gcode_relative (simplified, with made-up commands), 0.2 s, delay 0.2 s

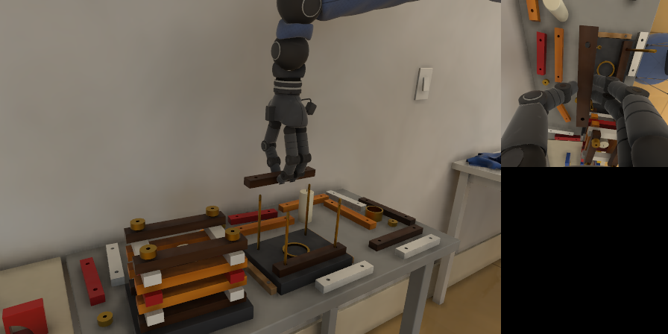R 713 -246 199, 2 0 -100, -96 29 -2, 20, tips 0 -21 176, 15 21 178, -15 21 178. Base. Camera 261 379 456, 63 -72 -31, -75 -66 2

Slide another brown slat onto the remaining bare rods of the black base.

G91 G1 X-8.9 Y3.1 Z-1.8 A0.0 B0.0 C0.0 S5.1
M100 (index) 0.0 1.0 0.0
